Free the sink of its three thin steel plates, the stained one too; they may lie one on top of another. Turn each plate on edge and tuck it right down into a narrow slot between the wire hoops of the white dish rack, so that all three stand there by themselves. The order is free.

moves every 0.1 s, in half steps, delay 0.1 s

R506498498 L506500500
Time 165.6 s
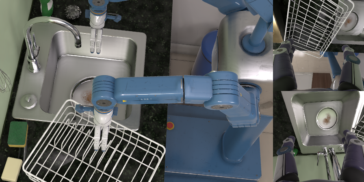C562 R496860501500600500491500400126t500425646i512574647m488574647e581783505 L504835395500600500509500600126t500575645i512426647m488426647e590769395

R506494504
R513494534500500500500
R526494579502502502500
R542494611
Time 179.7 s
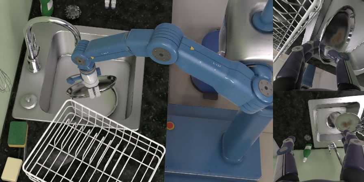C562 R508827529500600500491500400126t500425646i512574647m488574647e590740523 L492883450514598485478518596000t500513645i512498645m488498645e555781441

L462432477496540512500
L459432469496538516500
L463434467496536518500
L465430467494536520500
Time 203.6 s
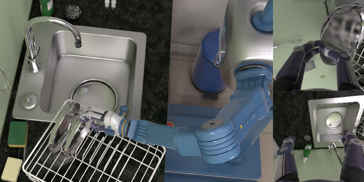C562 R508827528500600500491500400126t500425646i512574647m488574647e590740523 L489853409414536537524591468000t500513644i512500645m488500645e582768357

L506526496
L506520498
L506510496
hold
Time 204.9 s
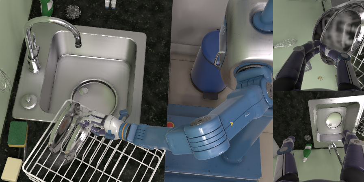C562 R509827529500600500491500400126t500425646i512574647m488574647e590740523 L489859409414536537524591467000t500516645i512498646m488499646e578769361

Lt500524500i500470500m500475500
Lt500519501i500474501m500478501
Lt500509500m500483501
Lt500498500
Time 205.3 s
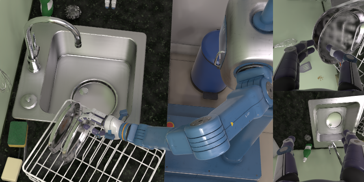C562 R508827529500600500491500400126t500425646i512574647m488574647e590740523 L489859409414536537524591467043t500535645i512473646m488477646e578769361

hold
L518494488m500497500
L536486477t500499500
L545478473500496496500
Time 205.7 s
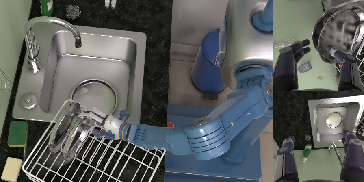C562 R508827529500600500491500400126t500425646i512574647m488574647e590740523 L491858408414536537524591467046t500532645i512470646m488469647e582771355

L542474477506494492500
L528474489510492486500
L514478500516488478500
L508480510519482470500
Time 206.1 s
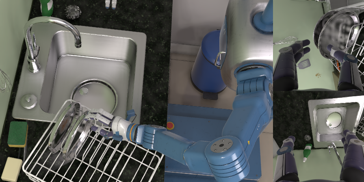C562 R509827528500600500491500400126t500425646i512574647m488574647e590740523 L495855407416540536532591474046t500532645i512469646m488469647e591772349

L506484514521478464500
L510486512523476464500
L514486510521472464500
L518486510519470464500
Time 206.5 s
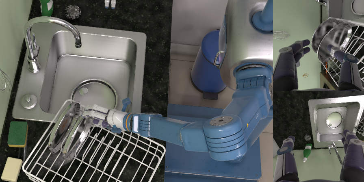C562 R508827529500600500491500400126t500425646i512574647m488574647e590740523 L495853411423556531557582495046t500532645i512469646m488469647e587756364

L518488512517470466500
L518492512517468466500
L518496508515466466500
L518498504513466466500
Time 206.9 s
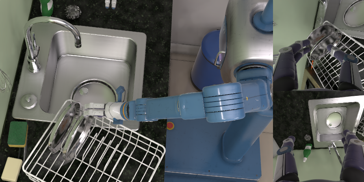C562 R508827529500600500491500400126t500425646i512574647m488574647e590740523 L497853416435573521576561522046t500532645i512469646m488469647e584745383

L518498504513466466500
L520500508513466466500
L522502508507466466500
L518504510505460466500
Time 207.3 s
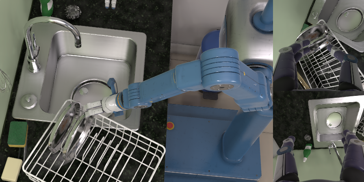C562 R509827529500600500491500400126t500425646i512574647m488574647e590740523 L499854419448584514580542543046t500532645i512469646m488469647e583740402

L514506514505456470500
L514512524507456470500
L515514530507458470500
L511518536507460470500
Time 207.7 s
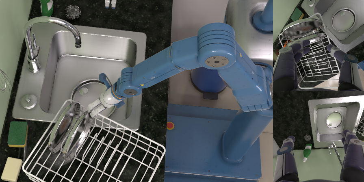C562 R509827529500600500491500400126t500425646i512574647m488574647e590740523 L502857423466594504570523567046t500532645i512469646m488469647e580741417

L507524542507460472500
L503532548507458472500
L501538552507458472500
L499544556507458474500
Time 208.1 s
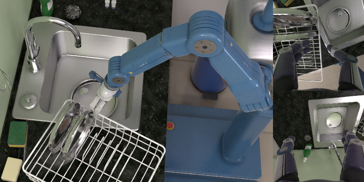C562 R509827529500600500491500400126t500425646i512574647m488574647e590740523 L503863432485599501550507586046t500532645i512469646m488469647e573748428

L499550556508458476500
L499558558508456476500
L497566558508456478500
L499576558506456482500
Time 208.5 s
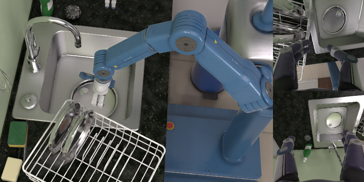C562 R509827529500600500491500400126t500425646i512574647m488574647e590740523 L502874443502600503521496598046t500532645i512469646m488469647e564761435

L503588558502454484500
L507600556500452488500
L513614550496452492500
L517618540492452500500
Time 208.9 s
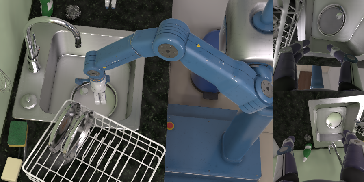C562 R508827529500600500491500400126t500425646i512574647m488574647e590740523 L502894455512599506487496599046t500532645i512469646m488469647e556780440

L523620530490452504500
L528622521490450508500
L532618511492452512500
L534612507492454514500
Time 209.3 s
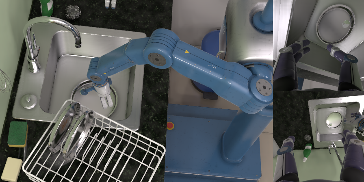C562 R508827529500600500491500400126t500425646i512574647m488574647e590740523 L506923461508600502450503586046t500532645i512469646m488469647e553799444

L534600503494460512500
L530582503496468510500
L524564502500478508500
L518540502500486506500
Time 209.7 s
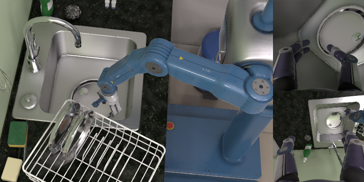C562 R508827529500600500491500400126t500425646i512574647m488574647e590740523 L511941461502600500430501572046t500532645i512469646m488469647e553812445

L510514500
L506500502
hold
hold
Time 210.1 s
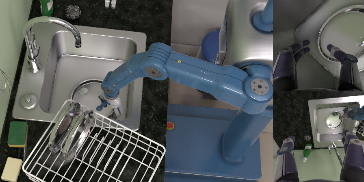C562 R509827529500600500491500400126t500425646i512574647m488574647e590740523 L512944461500600499428501570046t500532645i512469646m488469647e553814445

L506514498t500495500i500505500m500505500
L506532498
L506538496m500505500
L506532498t500495500i500505500m500505500
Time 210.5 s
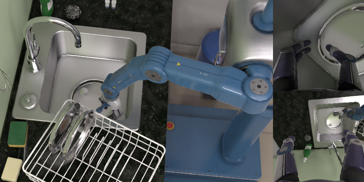C562 R508827529500600500491500400126t500425646i512574647m488574647e590740523 L512950461501600499428501570037t500527645i512474646m488474646e554820443

L506528500t500496500i500504500m500505500
L508524500t500494499i500504499m500504499
L508514500t500498500i500502500m500502500
Lt500494498i500504499m500504499
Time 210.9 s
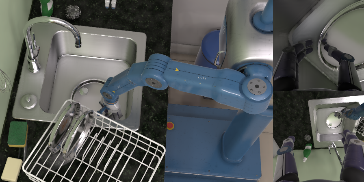C562 R509827529500600500491500400126t500425646i512574647m488574647e590740523 L512955461501600499429501570028t500522645i512478646m488478646e555827442

Lt500501501i500499501m500499501
Li500500501m500500501
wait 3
L506496502
hold
Lt500502500
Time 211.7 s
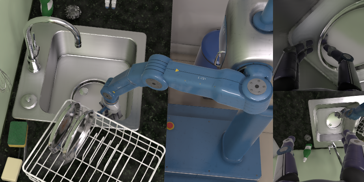C562 R509827529500600500491500400126t500425646i512574647m488574647e590740523 L512955461500600500429501570027t500522645i512478647m488478647e555827442

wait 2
Lt500496500i500506499m500506499
hold
Lt500495500i500506500m500506500
Lt500495500i500504500m500505500
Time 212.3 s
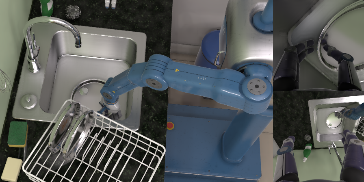C562 R509827529500600500491500400126t500425646i512574647m488574647e590740523 L512955461500600500429501570021t500520645i512483646m488482646e555827442

Lt500495500i500504500m500504500
Lt500495500i500505500m500505500
Lt500495500i500505500m500505500
Lt500495500i500505500m500505500
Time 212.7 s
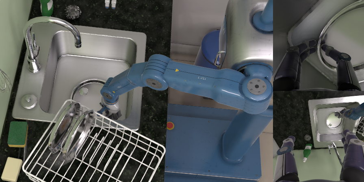C562 R509827529500600500491500400126t500425646i512574647m488574647e590740523 L512955461500600500429501570009t500514645i512488647m488488647e555827442

Lt500495500i500505500m500505500
Lt500501500i500505500m500505500
Lt500501500i500505500m500505500
Lt500497499i500501499m500502499
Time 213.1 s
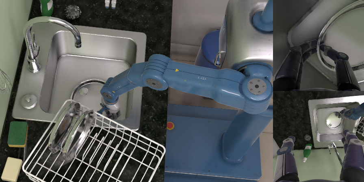C562 R509827529500600500491500400126t500425646i512574647m488574647e590740523 L512955461500600500429501570003t500513645i512493647m488493647e555827442

Lt500492497i500503498m500503498
L506496500t500488495i500505496m500506496
Li500507496
Li500507497m500508497
L508492500t500492497m500508497
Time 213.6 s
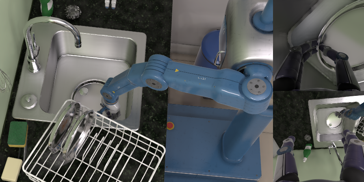C562 R508827529500600500491500400126t500425646i512574647m488574647e590740523 L512955461500600500429500570000t500509644i512493646m488493646e555827442

L508490500
L506484502
L504476502
L502468504
